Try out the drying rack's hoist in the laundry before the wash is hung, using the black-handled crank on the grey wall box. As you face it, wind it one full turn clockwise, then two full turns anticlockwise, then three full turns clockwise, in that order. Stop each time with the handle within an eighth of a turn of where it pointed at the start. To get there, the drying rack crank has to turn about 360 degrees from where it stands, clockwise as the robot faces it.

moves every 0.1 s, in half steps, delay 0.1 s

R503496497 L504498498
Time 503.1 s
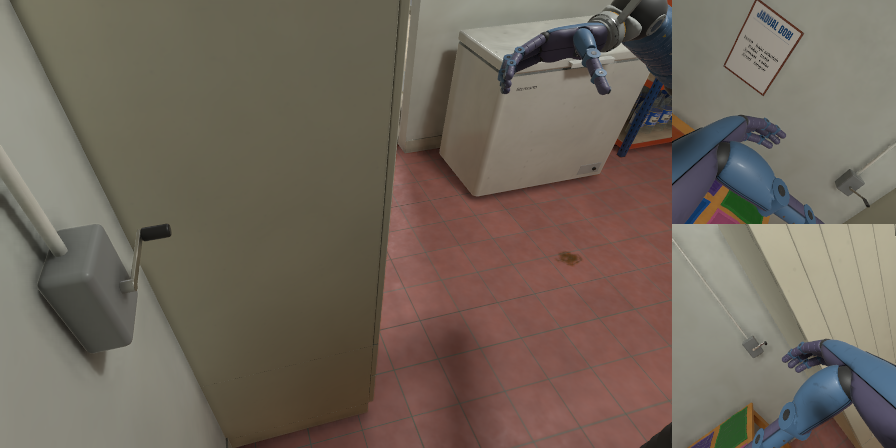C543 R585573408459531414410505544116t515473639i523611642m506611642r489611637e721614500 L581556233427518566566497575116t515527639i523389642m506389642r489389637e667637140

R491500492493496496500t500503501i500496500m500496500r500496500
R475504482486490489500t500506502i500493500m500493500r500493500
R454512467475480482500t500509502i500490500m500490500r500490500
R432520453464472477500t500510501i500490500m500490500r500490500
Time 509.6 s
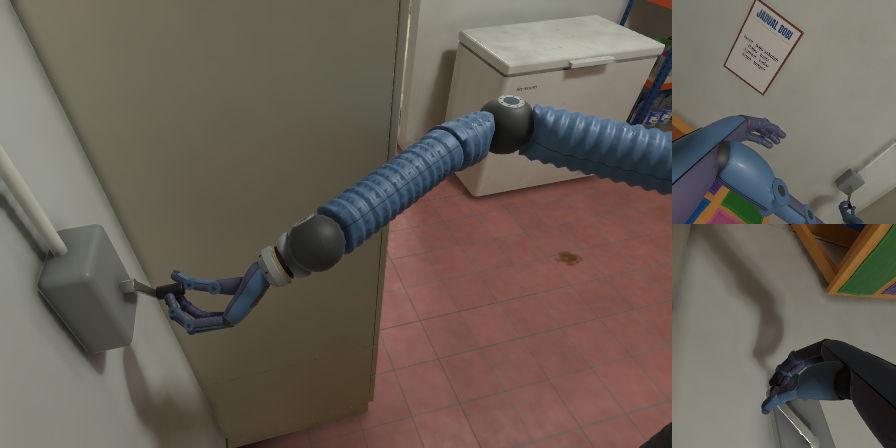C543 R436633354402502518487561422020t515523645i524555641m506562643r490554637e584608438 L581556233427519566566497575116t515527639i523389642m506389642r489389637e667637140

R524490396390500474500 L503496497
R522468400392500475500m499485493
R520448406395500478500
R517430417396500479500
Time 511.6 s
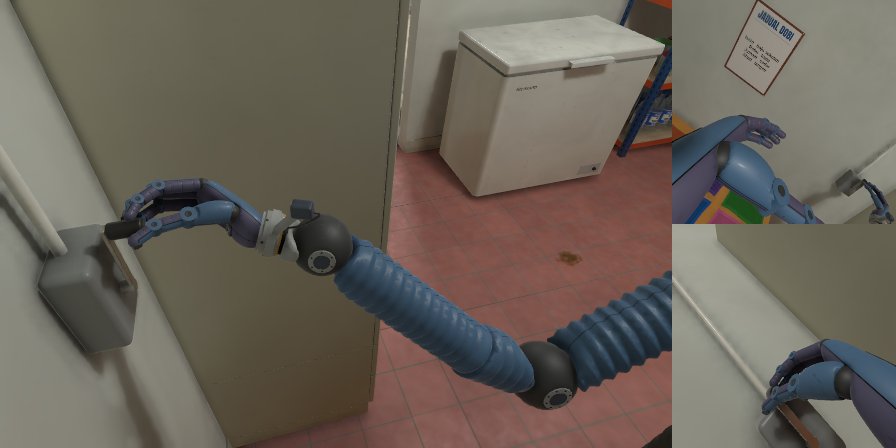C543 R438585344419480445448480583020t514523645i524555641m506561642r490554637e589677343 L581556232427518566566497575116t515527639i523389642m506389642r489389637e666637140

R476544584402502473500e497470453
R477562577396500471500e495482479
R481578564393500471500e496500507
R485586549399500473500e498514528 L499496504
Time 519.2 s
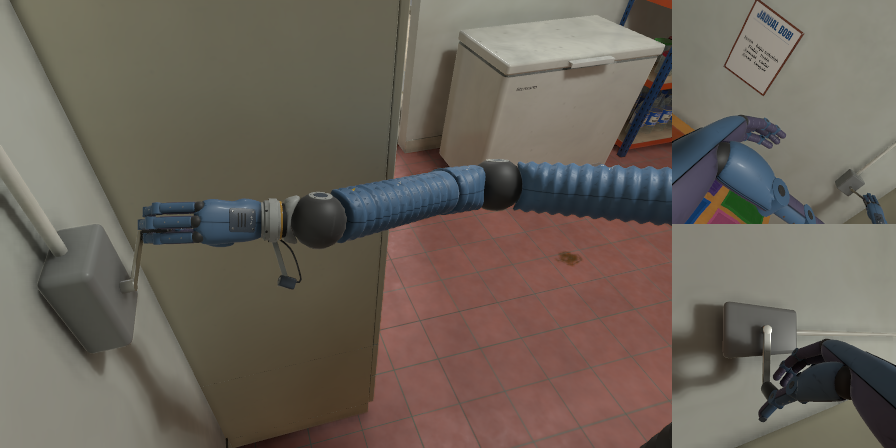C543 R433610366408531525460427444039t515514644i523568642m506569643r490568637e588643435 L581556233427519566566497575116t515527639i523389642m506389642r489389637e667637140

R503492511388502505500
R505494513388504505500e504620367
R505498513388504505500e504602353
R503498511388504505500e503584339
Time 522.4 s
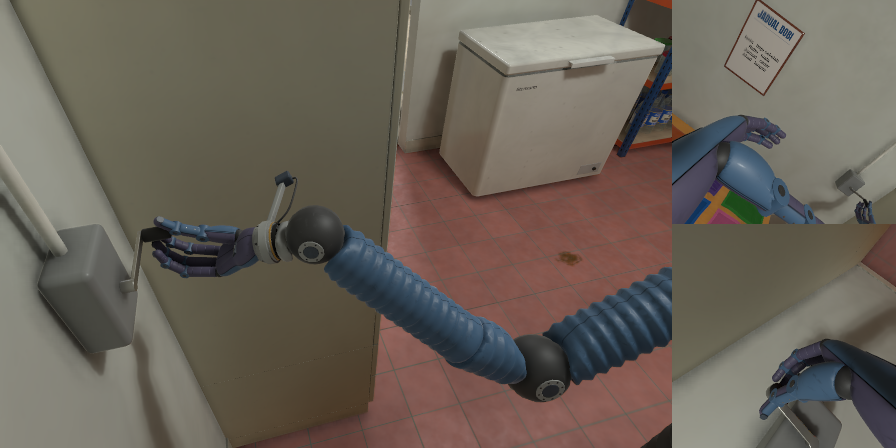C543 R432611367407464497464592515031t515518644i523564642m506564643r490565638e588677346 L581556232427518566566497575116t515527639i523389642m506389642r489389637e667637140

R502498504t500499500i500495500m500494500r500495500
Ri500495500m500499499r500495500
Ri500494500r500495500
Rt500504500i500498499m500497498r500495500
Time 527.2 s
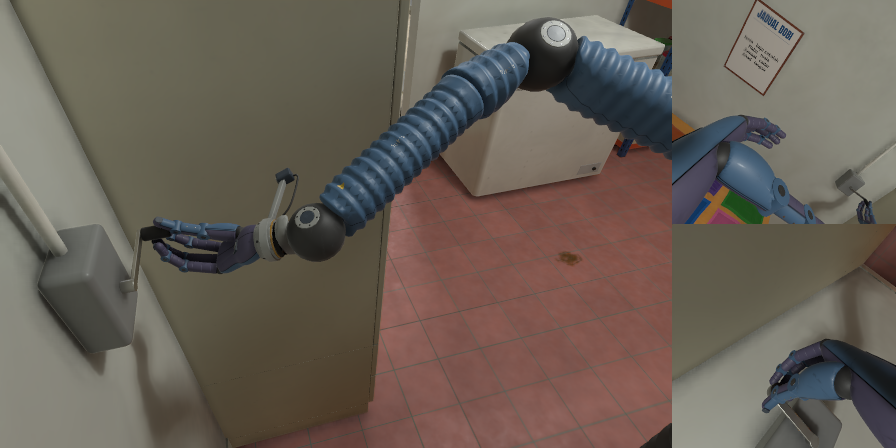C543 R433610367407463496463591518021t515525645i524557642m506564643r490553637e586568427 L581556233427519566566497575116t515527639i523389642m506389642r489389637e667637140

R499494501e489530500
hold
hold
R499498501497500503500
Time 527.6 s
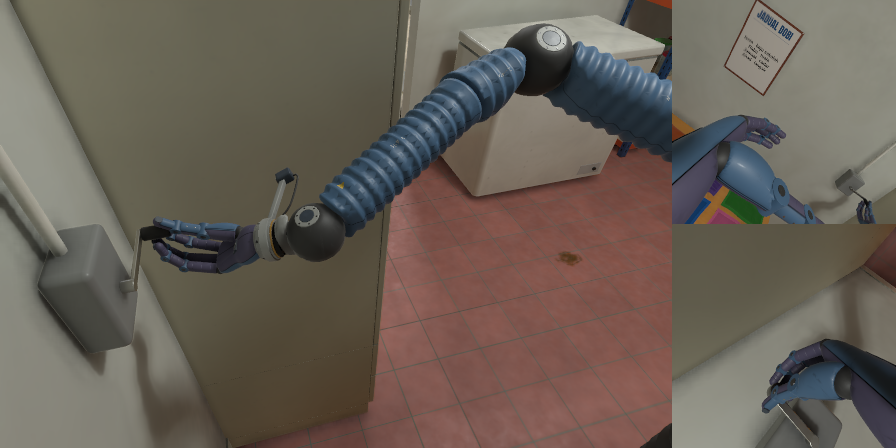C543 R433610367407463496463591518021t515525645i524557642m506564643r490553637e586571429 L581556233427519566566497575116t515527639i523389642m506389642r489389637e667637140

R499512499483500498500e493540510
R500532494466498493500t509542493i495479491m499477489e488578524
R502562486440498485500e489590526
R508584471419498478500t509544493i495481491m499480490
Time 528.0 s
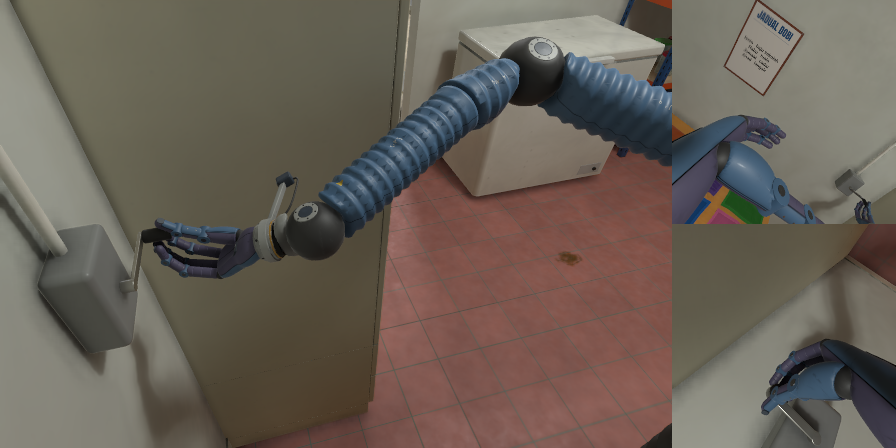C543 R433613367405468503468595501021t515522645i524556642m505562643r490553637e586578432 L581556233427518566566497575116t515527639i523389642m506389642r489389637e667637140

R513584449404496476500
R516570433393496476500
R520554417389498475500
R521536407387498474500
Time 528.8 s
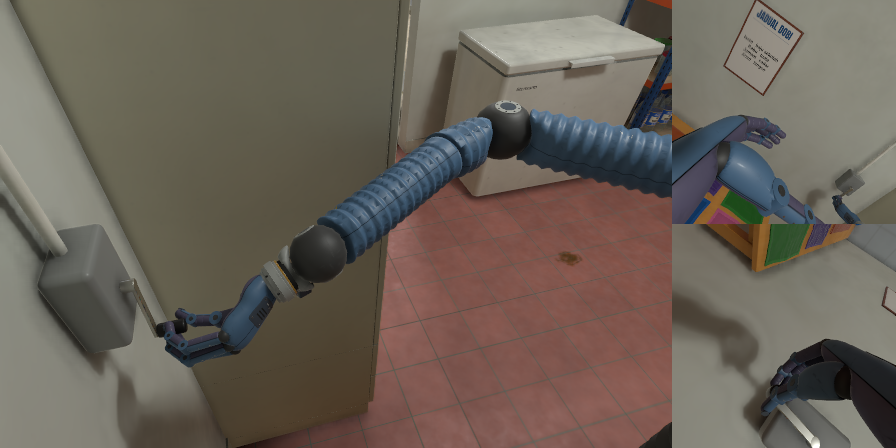C543 R440635339404526509492506401022t515521645i522556642m505561642r490553637e584610437 L581556233427519566566497575116t515527639i523389642m506389642r489389637e667637140

R516438427403500480500e495620465
R512430440405502482500e494618456
R508422453403502480500t506546494e497620445
R507412463403502480500e498630426
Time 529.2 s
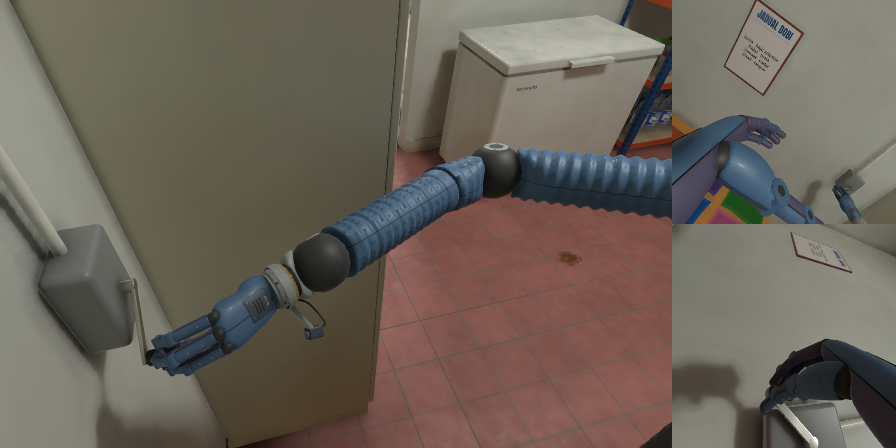C543 R443625324410540484488441420022t517521645i524556642m507561642r490553637e583632433 L581556233427519566566497575116t515527639i523389642m506389642r489389637e667637140

R502408480403502478500e499630411
R500406497402502476500t505547492e501626394
R493404516399504476500e503622371
R490406534396504476500e504606358
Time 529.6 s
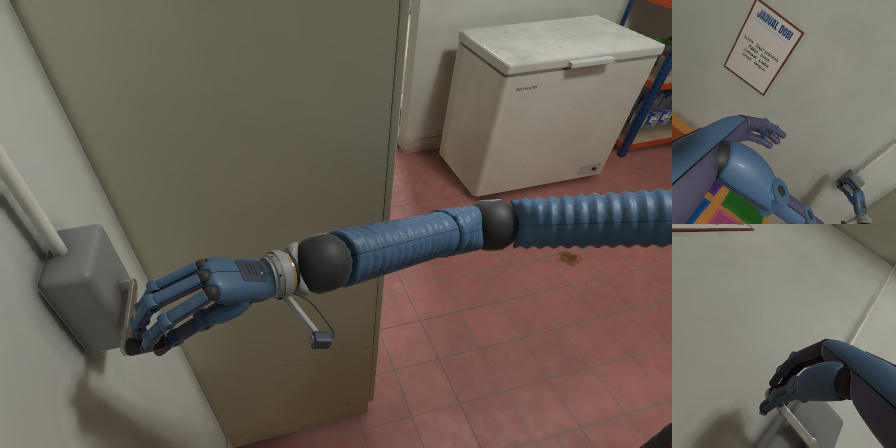C543 R444607319417534457473406478021t516521646i523554642m507559642r490553637e584657418 L581556233427519566566497575116t515527639i523389642m506389642r489389637e667637140

R485418551392504475500t502548492i496480490m499486495e505584357 L504498498
R481428570390504474500e503558365
R480446577400502475500e502540375
R480464574416502479500e502526381
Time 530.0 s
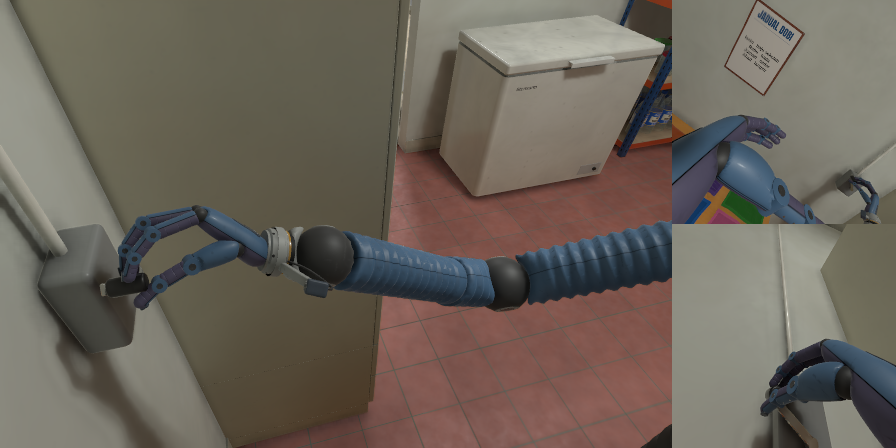C543 R442592327420511441458419542021t514521646i523554642m506559642r490553637e585675392 L581556232427518566566497575116t515527639i523389642m506389642r489389637e667637140

R482480568429502482500e503516382
R481488567433502484500e505506384
R480498571427502481500t506547492i496481490m499486494e505496378
R480510577419502478500e504488385
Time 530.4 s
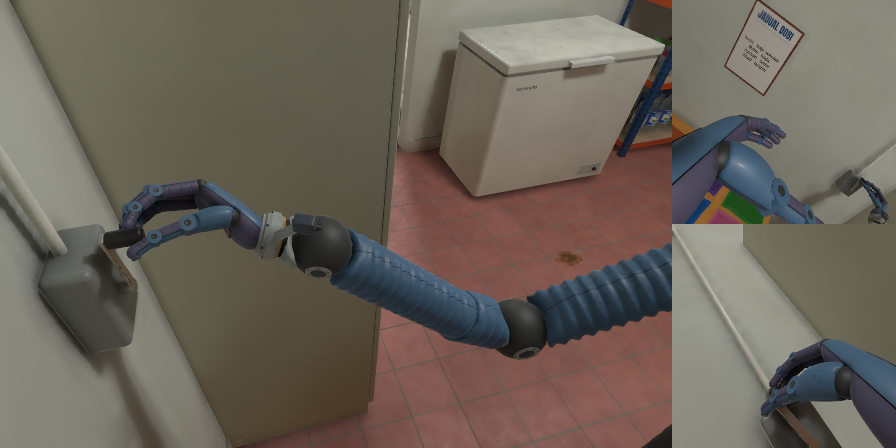C543 R439585341420485442449466579020t514521646i523553642m506559642r490553637e587680368 L581556232427518566566497575116t515527639i523389642m506389642r489389637e666637140

R478528581410500476500e502486422
R476546584402500473500e498490468
R478566578393500471500e497498506
R482584568389500469500e500502503 L499496507
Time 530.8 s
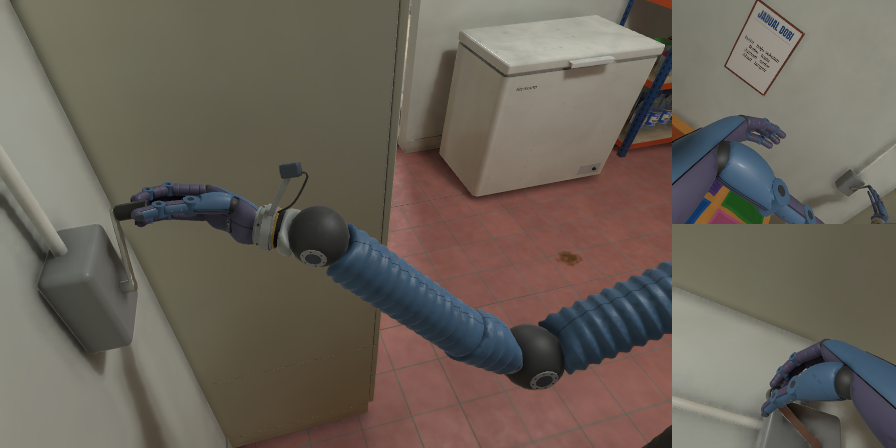C543 R435590357415464460449532580021t513521646i522554642m505559642r490553637e587678352 L581556232427518566567497575116t515527639i523389642m506389642r489389637e666637140

R487590548394500472500e504494460
R492586526406500475500e508488433
R496572507424498478500e506492459
R499554501446498485500t508548492e504500484
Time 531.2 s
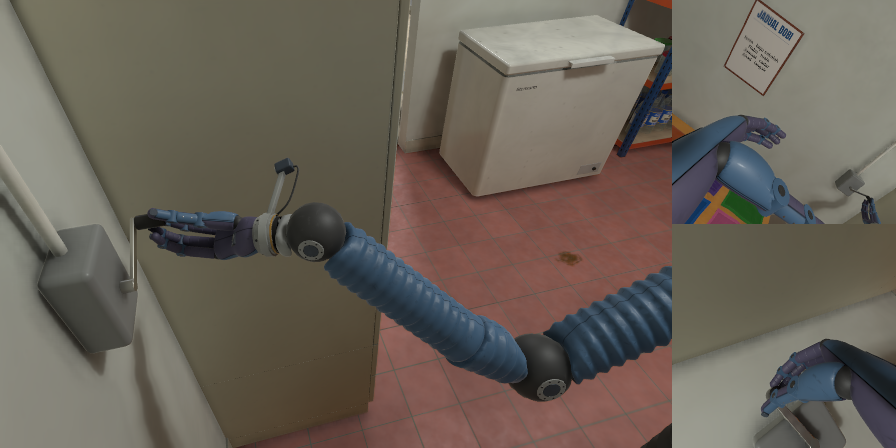C543 R433605367408461490460585534021t514521646i522554642m505559642r490553637e587676345 L581556232427518566566497575116t515527639i523389642m506389642r489389637e666637140

R500538500467498491500e504504490
Re504504493
R500514497 L502496504
hold
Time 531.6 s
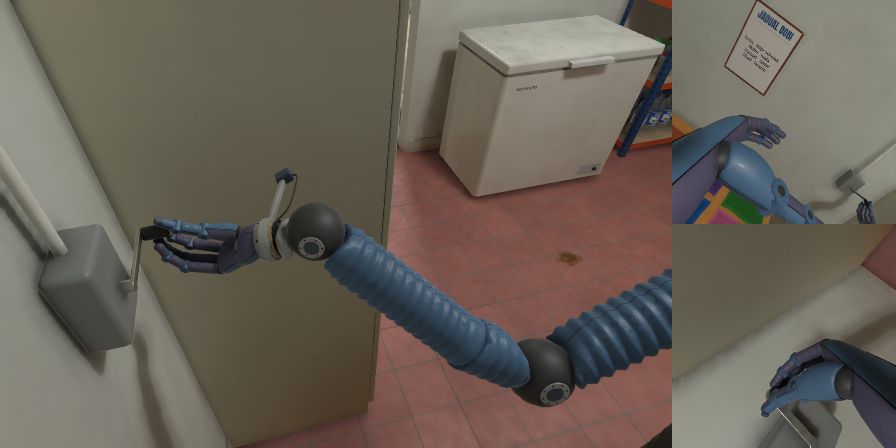C543 R433610368407465497465592517021t514521646i522554642m505559642r490553637e588676343 L581556232427518566566497575116t515527639i523389642m506389642r489389637e666637140

hold
R499502499500500503500t504524499i499490496m500492497
R499492499503500506500t499500500i500499500m500499500
R500492500509498505500t500499500i500501500m500501500r500501500
R500492500520498502500 L503496503
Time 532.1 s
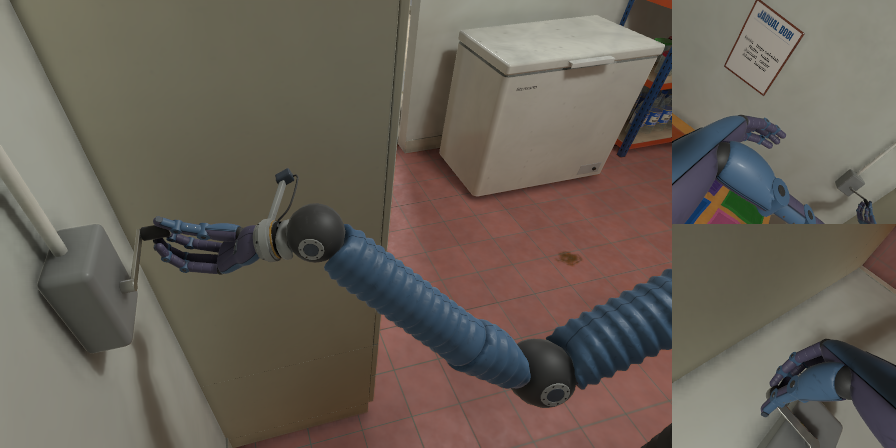C543 R433610368407464497464592518022t514521646i523555642m505560642r490553637e588676342 L581556232427518566566497575116t515527639i523389642m506389642r489389637e666637140

R503492503540500502500t500499500i499500499m500501500r500502500e500514544
R503492506562500501500m500501500r500502500e499522568
R503492508585498500500t500495500i499503499m500505500r500505500e499524592
R506492511602500500500t500495499i500508499m500508499r500509500e499524612
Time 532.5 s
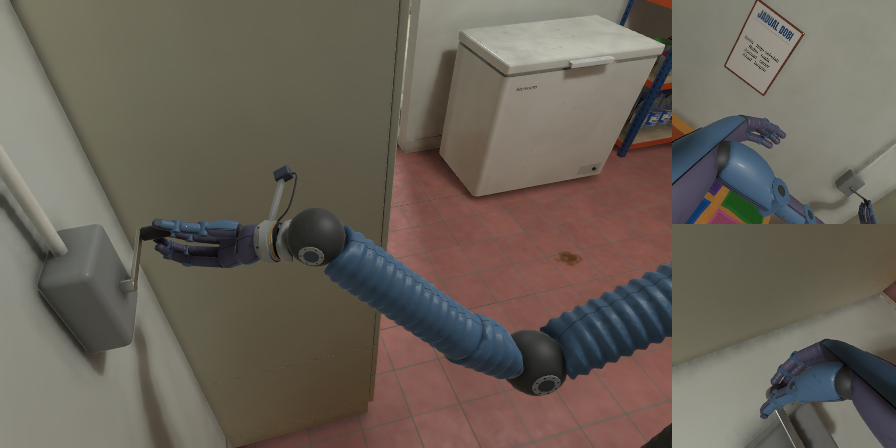C543 R433610367407466486464582544027t514518646i522559642m505562642r490555638e588680351 L581556232427518566566497575116t515527639i523389642m506389642r489389637e667637140

R506490511610500499500t501496499i500511500m500506500r500511500e500514623
R505492510612500498500t501499499i501507500m501502500r500509500e500502626
R503488506612500498500e498488627
R503488503610500499500t500502500i501499500e498476625
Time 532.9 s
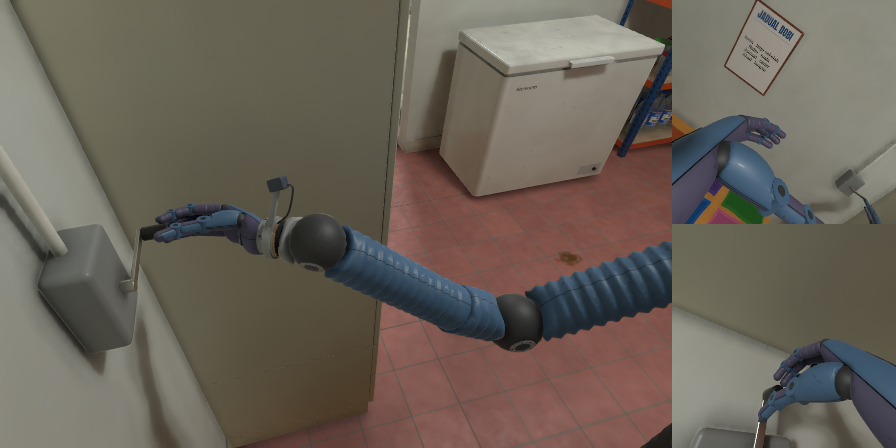C543 R433609368406489467465526590041t515513645i522569642m506569642r490566638e588683377 L581556232427518566566497575116t515527639i523389642m506389642r489389637e667637140

R503490500609500498500r500501500e498464622
R501488499610498497500t500501500e498452619
R503488497612498498500e498440613
R503488494610498499500e498430605
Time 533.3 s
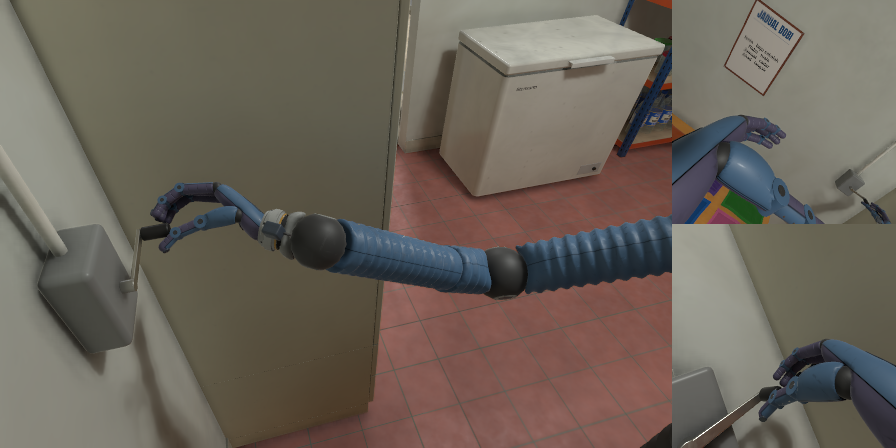C543 R433610368406520472466450580038t515515645i523568642m506568642r490569638e588675404 L581556233427518566566497575116t515527639i523389642m506389642r489389637e667637140

R504488493609498498500e496420595
R503492491610500497500e497412588
R502492489612498498500e495402578
R502492489610498497500e496396568
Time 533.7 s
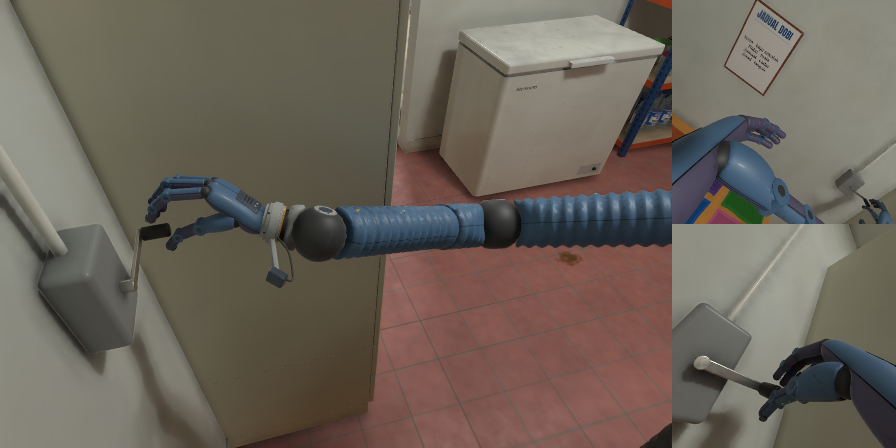C543 R433610367407536498464408516038t515515644i523568642m506568642r490569638e588659426 L581556233427519566566497575116t515527639i523389642m506389642r489389637e667637140

R504494490610498497500e495390555
R504498490610498497500e494388544
R503496491607498497500e494384533
R503500491605500497500e491382519
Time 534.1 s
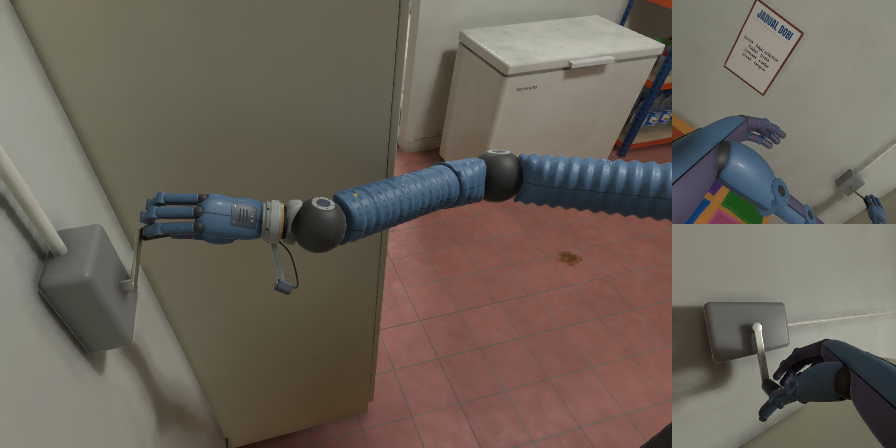C543 R433610367408530524462422450038t515515644i523568642m506568642r490569638e588636439 L581556233427519566566497575116t515527639i523389642m506389642r489389637e667637140

R504498493603500495500
R504500496602500494500
R504500498602500497500
R503502500605500497500e494388478
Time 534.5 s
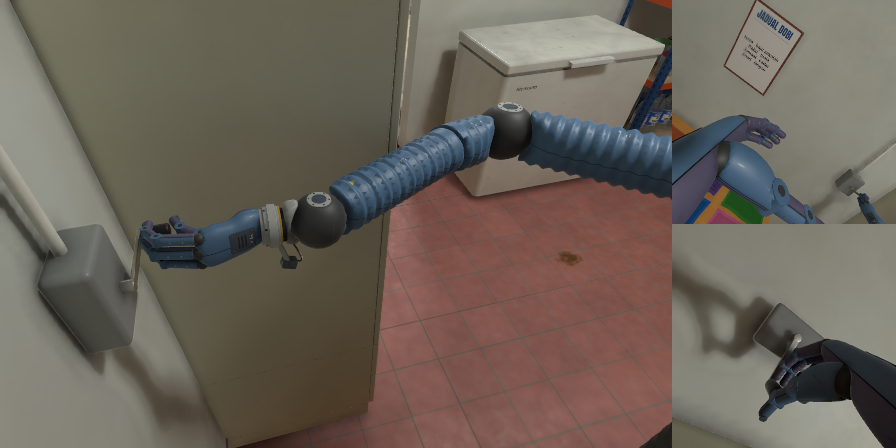C543 R433610367409502540460491409038t515515644i523568642m506568642r490569638e588611443 L581556233427519566566497575116t515527639i523389642m506389642r489389637e667637140

R501504501606500495500
R502500504609502495500
R503504506612502495500e491390445
R500500506612502495500
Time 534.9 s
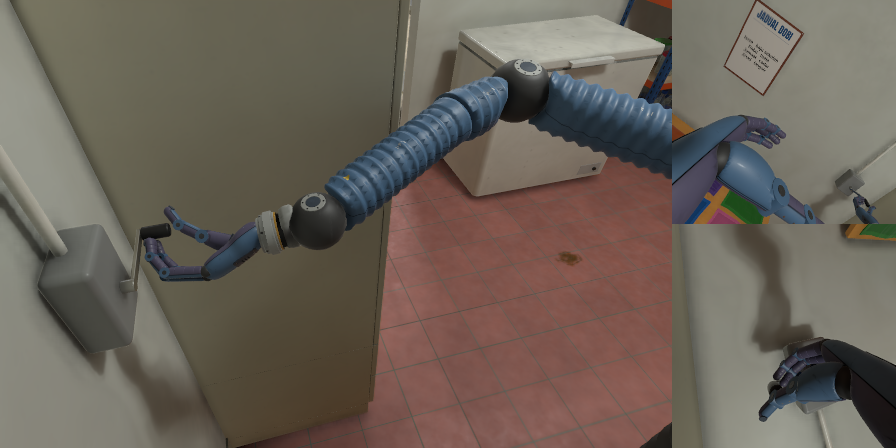C543 R433610368408474530460560431038t515515644i523568642m506568642r490569638e587588439 L581556233427519566566497575116t515527639i523389642m506389642r489389637e667637140

R499496507605502497500e491428442
R500494506593502497500e489478465
R502498504574502498500e487514485
R500498503552502497500e487528493
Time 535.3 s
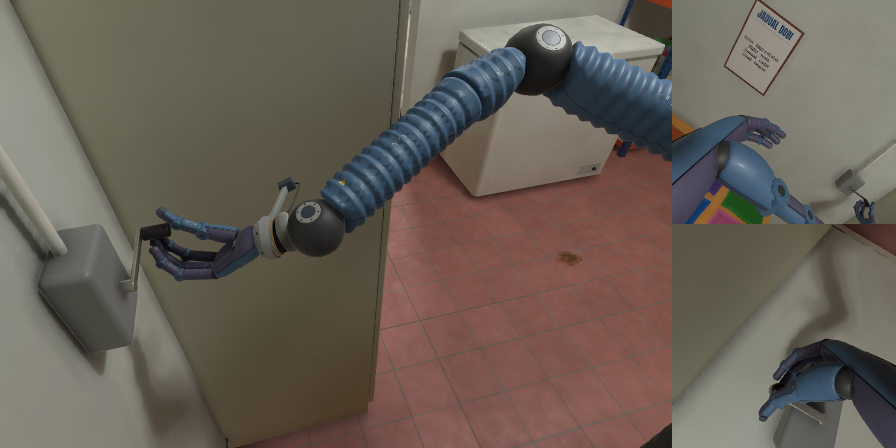C543 R433609368408461504461592495038t515515644i523568642m506568642r490569638e587572430 L581556232427518566566497575116t515527639i523389642m506389642r489389637e667637140

R501496501531502499500e489526495 L503496503
hold
R503494497503500500500
hold
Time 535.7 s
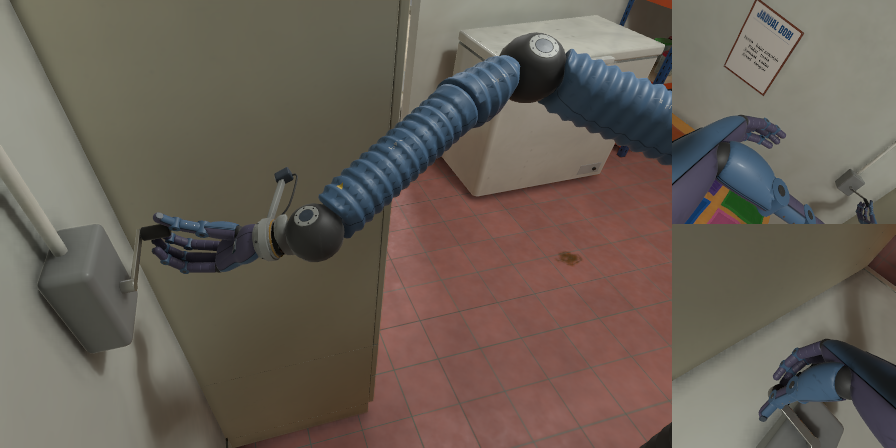C543 R432610368407463495462591520038t515515644i523568642m506568642r490569638e586576431 L581556233427519566566497575116t515527639i523389642m506389642r489389637e667637140

hold
hold
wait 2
R503498500
hold
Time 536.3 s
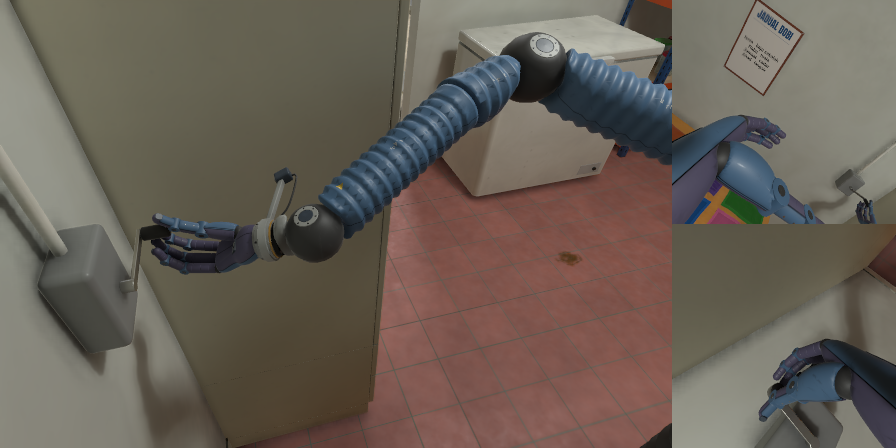C543 R432609367407463495463591520038t515515644i523568642m506568642r490569638e586575431 L581556233427519566566497575116t515527639i523389642m506389642r489389637e667637140

R504496498
hold
hold
Rt500501500i500499500m500498500r500498500
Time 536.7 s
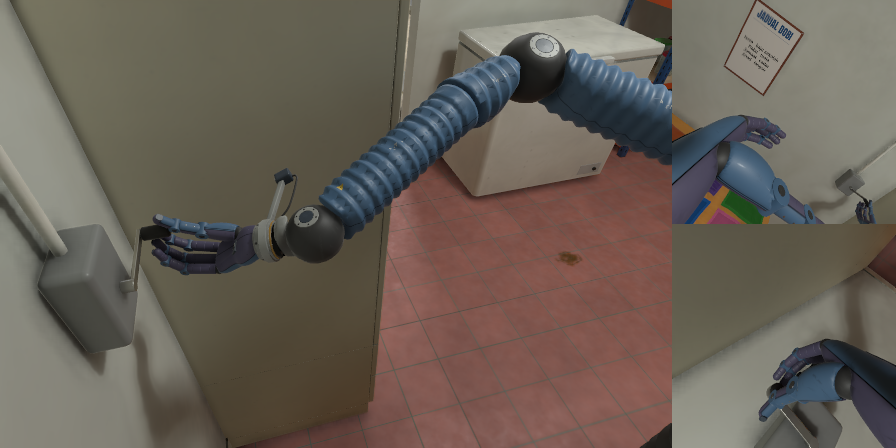C543 R432610367407463495463591520038t515515644i523568642m506568642r490569638e586575431 L581556233427519566566497575116t515527639i523389642m506389642r489389637e667637140

Rt500504500i500496500m500495500r500495500
Rt500504500r500495500
Rt500505500i500496500m500495500r500495500
Rt500505500i500496500m500495500r500495500
Rt500499500i500496500m499500500r500495500
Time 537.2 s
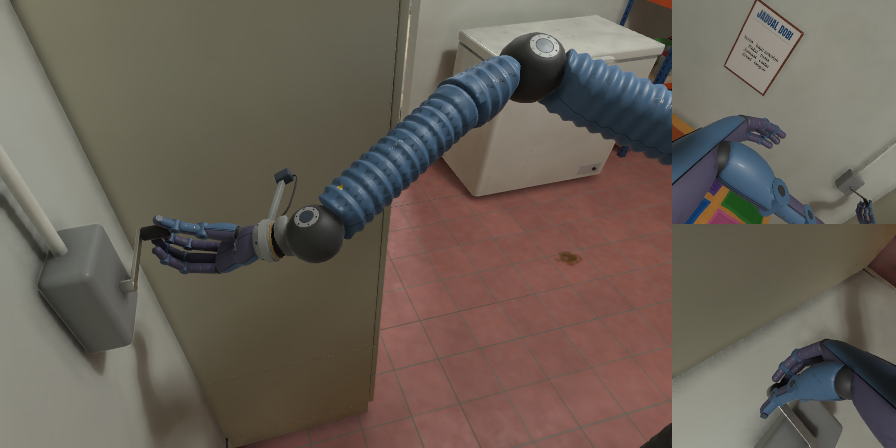C543 R432610367407463495463591520030t515519644i523564642m506564642r490563638e586575431 L581556233427519566566497575116t515527639i523389642m506389642r489389637e667637140

Rt500499500i500496500r500495500
Ri500496500m500500499r500495500
Rt500501500i499500500r500498500
Rt501515501i499494498m500495499
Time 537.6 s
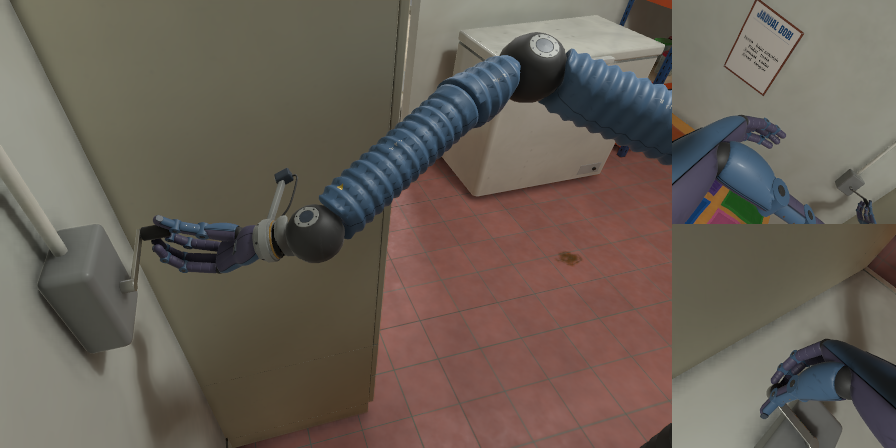C543 R432610367407463495463591520029t515518644i523560642m506564642r490557638e586575431 L581556233427519566566497575116t515527639i523389642m506389642r489389637e667637140

Rt501523500i498490496m500494498
Rt501523500i499489496m500493498
R501500499497500500500t501525498i498487494m500490496
R500514497481500496500t502529497i498484493m500489495e492542506
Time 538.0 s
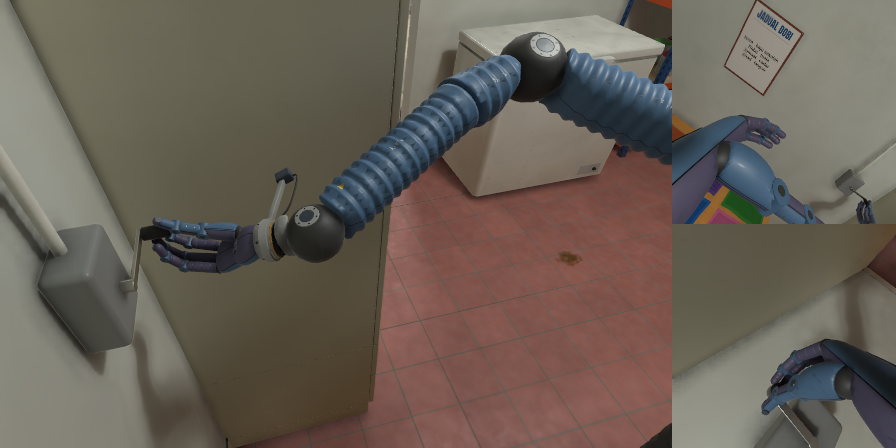C543 R433610367407463495463591520024t515523645i523559642m506564642r490556638e586575431 L581556233427519566566497575116t515527639i523389642m506389642r489389637e667637140

R501536493463500490500t502534496i497483493m500487495e490560513 L501498499
R505564483440498482500t503541495i497483493e490558510
R509582467420498477500t503547493i497483492e490560507
R512584446403498475500i497482492m499489495e490570507
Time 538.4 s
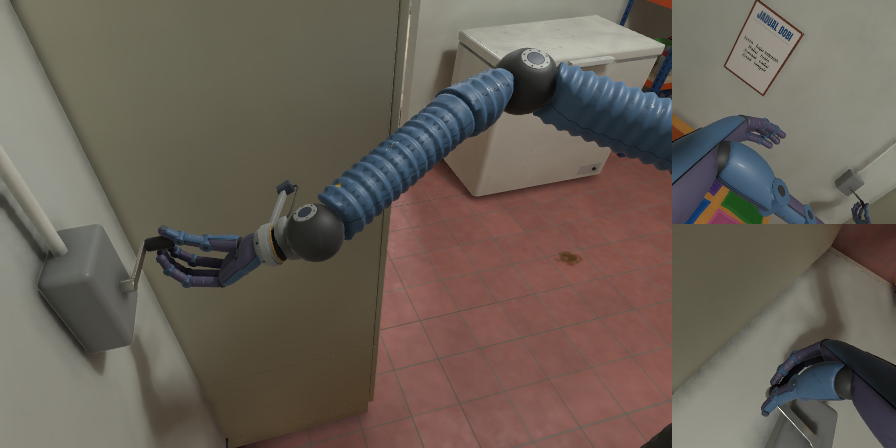C543 R433618366404472507472595487022t514521645i523556641m506561642r490556638e585583434 L581556233427518566566497575116t515527639i523389642m506389642r489389637e667637140

R518574429393498474500e490570505
R520552414390498474500
R522536403390498474500
R524512396389498475500 L503496497
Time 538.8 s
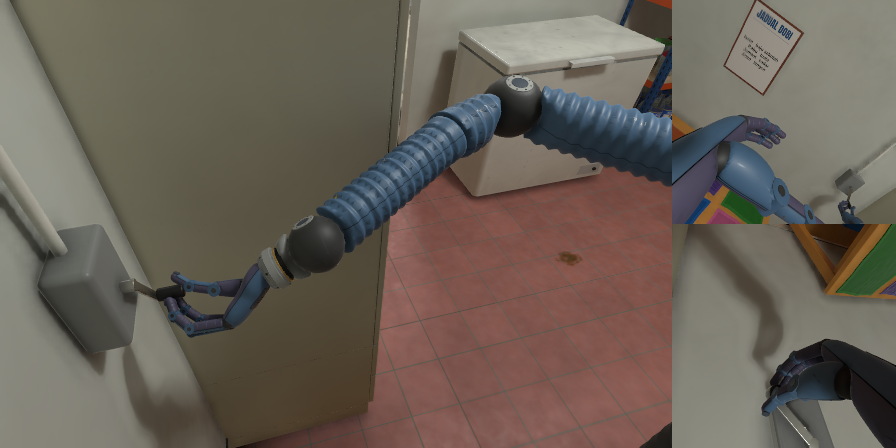C543 R436633353402502517488561422022t514521645i523556641m506561641r490556638e584597437 L581556233427519566566497575116t515527639i523389642m506389642r489389637e667637140

R525490395392498475500
R523470406400498478500
R519456416406498480500
R516442425409500480500
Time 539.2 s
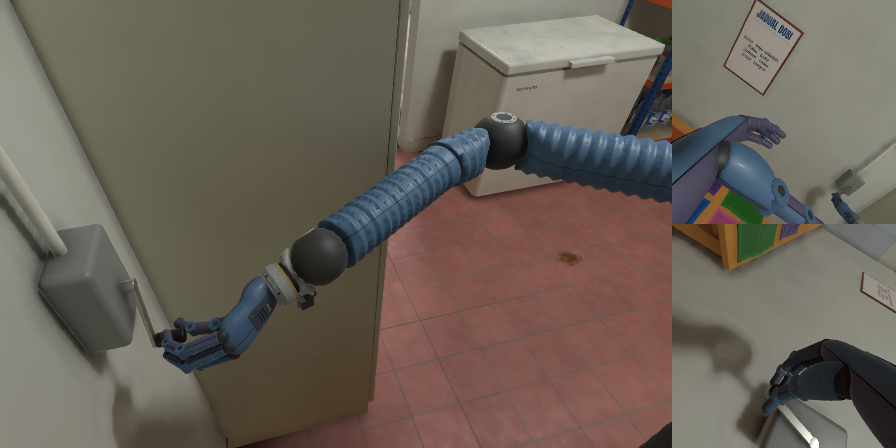C543 R441634335405530504493490401022t514521645i523556641m506561641r490556638e584616437 L580556233427519566566497575116t515527639i523389642m506389642r489389637e667637140

R514430436409500480500e494620451
R510420449407500482500e495618441
R506412462407502482500e496614428 L504496498
R502406477405502479500e499614414
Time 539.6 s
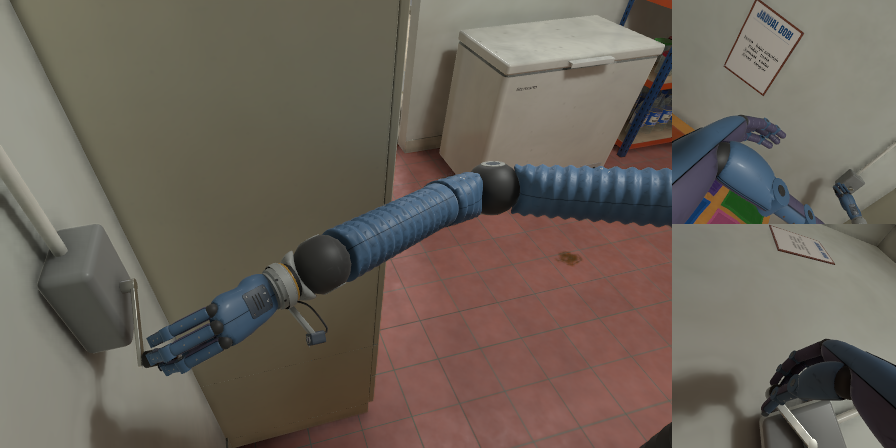C543 R444622322411540479486431429022t514521645i523556641m506560641r490556638e584640429 L581556233427519566566497575116t515527639i523389642m506389642r489389637e667637140

R498400493400500478500e501614394 L504496498
R493400513396502476500e502610375
R490402531392502475500e503596360 L504498498
R485410551390502474500e503578354
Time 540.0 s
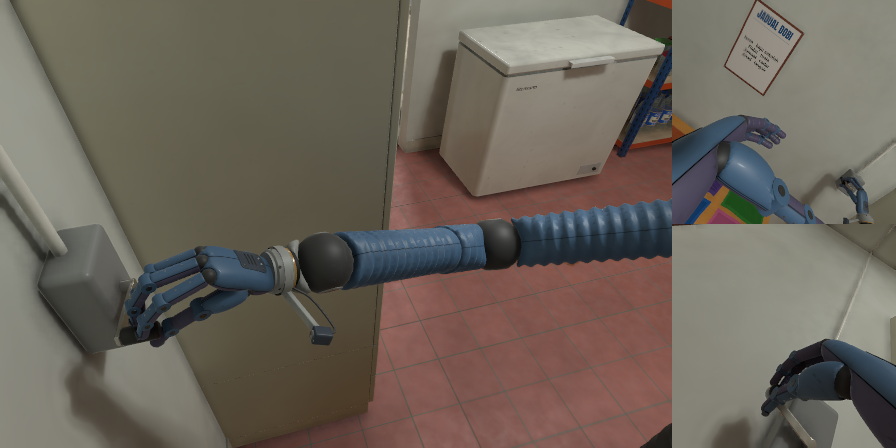C543 R444605320417532455472405484022t514521645i523556641m506560641r490556638e584664410 L581556233427519566566497575116t515527639i523389642m506389642r489389637e667637140

R479424569390502474500e504556358
R478442576399504476500e503536368
R478460573416504481500e503522377
R481478567430504484500
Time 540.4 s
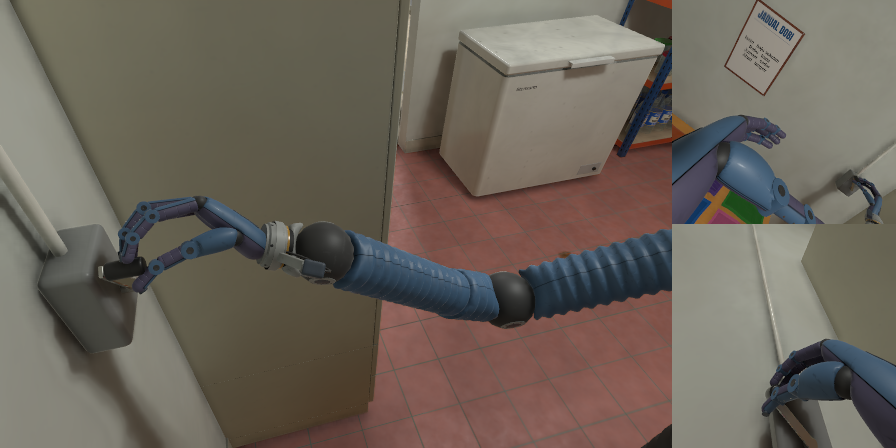C543 R441588332420501440454433559022t514521645i523555641m505560641r490556638e586678384 L581556232427518566566497575116t515527639i523389642m506389642r489389637e667637140

R482488566434502482500
R481496570429502482500 L500496506
R478506578422502481500e504478364
R477524580412502477500e505470384
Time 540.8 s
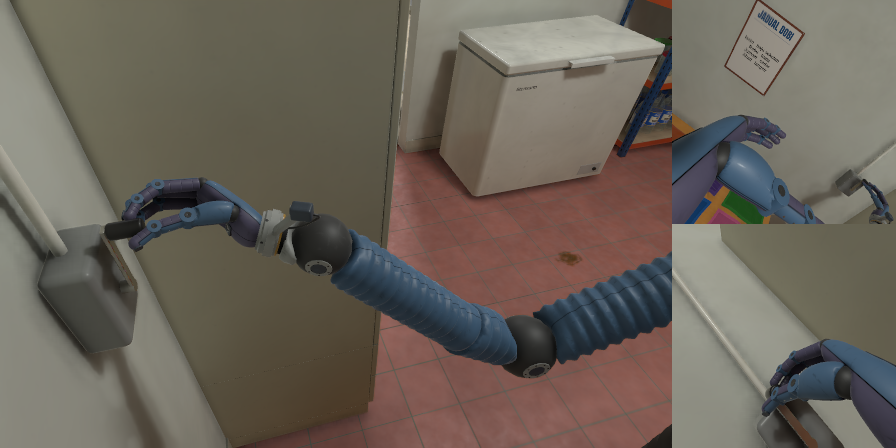C543 R438585344419481445449477583022t514521645i523555641m506560641r490556638e587680358 L581556232427518566566497575116t515527639i523389642m506389642r489389637e666637140

R477542583402502473500e501474426
R478562578393502471500e498486473
R480582571389502469500e498502511
R485590551394500472500t505546493i496481490e500502503
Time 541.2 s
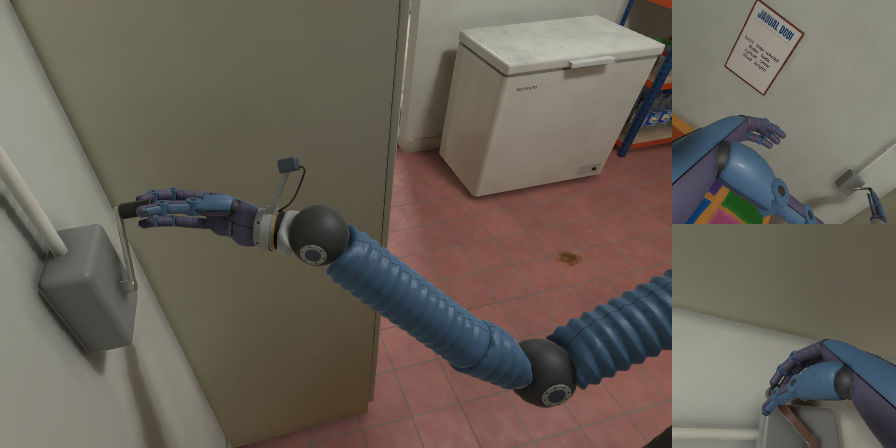C543 R434593360414462467451548573021t514522645i524556641m506561641r490556638e588676343 L581556232427518566567497575116t515527639i523389642m506389642r489389637e666637140

R491590530406500475500e503506503 L499496504
R495574511422500478500e502506507
R497558503444500483500e502506504
R499538499467500488500e503504503
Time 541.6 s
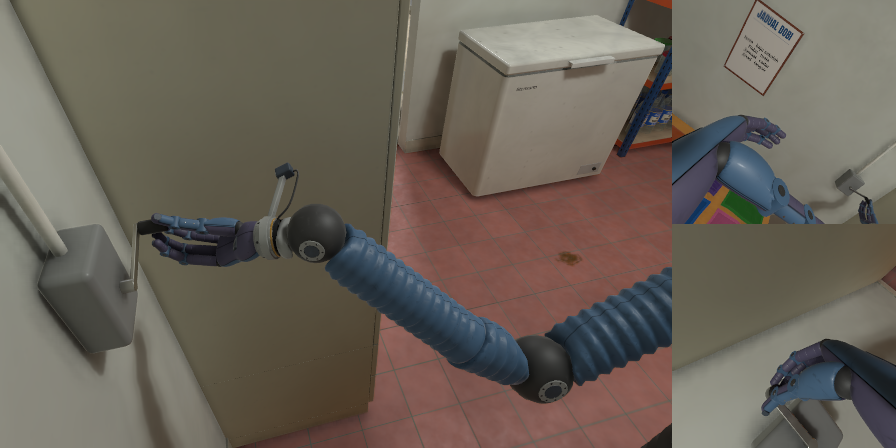C543 R433608367407463493462589527021t514522645i523556641m505560641r490556638e588677345 L581556233427518566566497575116t515527639i523389642m506389642r489389637e666637140

R499522499486498495500
hold
hold
hold
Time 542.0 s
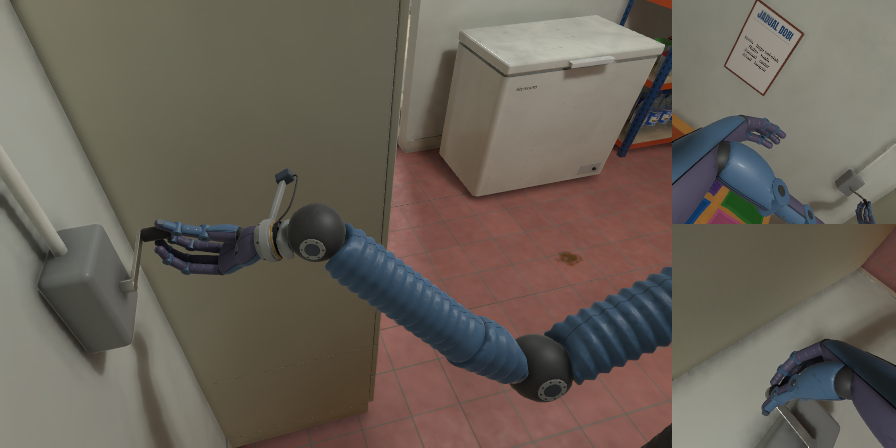C543 R433611367406465496465592518021t514522645i523556641m505560641r490556638e588677345 L581556232427518566566497575116t515527639i523389642m506389642r489389637e666637140

R499502499501500501500t502525499i498489496m500494498
R497496500503500503500t500502500i500499500m500499500 L500498503
R499494501510500504500t500499500i500500499m500501500r500501500
R499494501521500504500i500500499 L503496503
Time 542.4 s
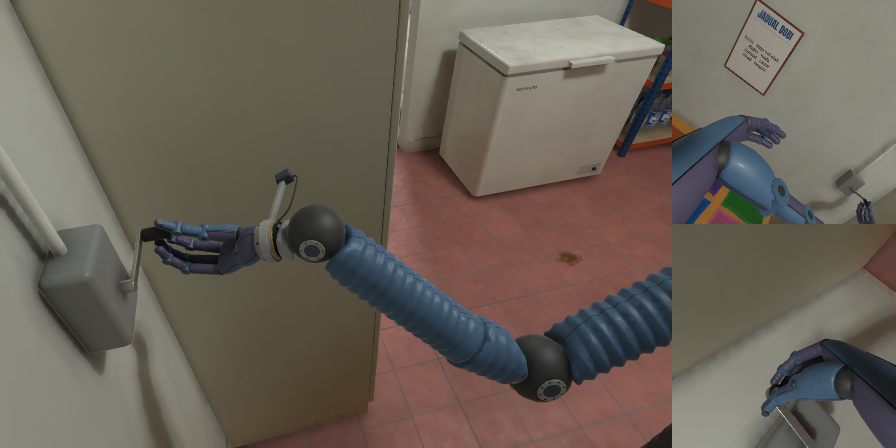C543 R433611367407464495464591520024t514520645i523557642m505561641r490556638e588677345 L581556232427518566566497575116t515527639i523389642m506389642r489389637e666637140

R502494504540500502500t499500500i500500499m500501500r500502500
R503494506561500500500t499500500i499500500m500502500r500502500e499518562
R505494510583500499500t499496500i499503500m500505500r500505500
R505492513600498498500t500494500i500508501r500508500e499520615
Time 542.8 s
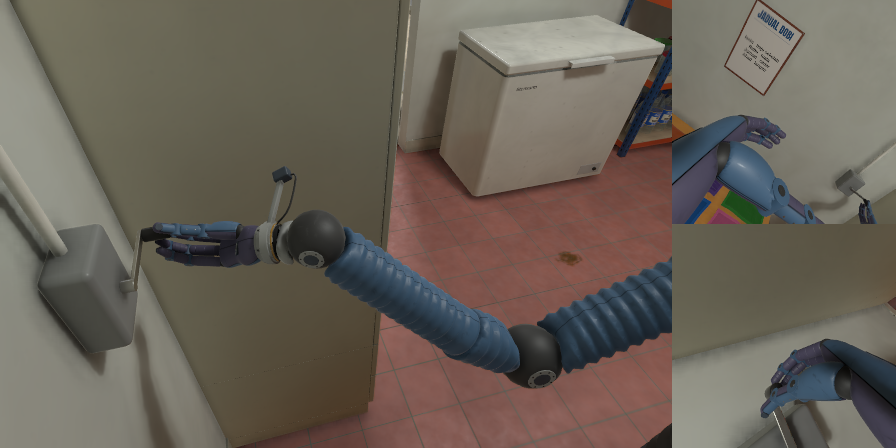C543 R433611367407469483464578551027t514519645i523560641m506563641r490559638e588680353 L581556232427518566566497575116t515527639i523389642m506389642r489389637e667637140

R506490511609498498500i500510501m500504501r500509500e498510627
R505490510612500498500t501499500i500505501e501498627
R504488504610498499500i500501500e500486623
R503488503610498499500e498474622
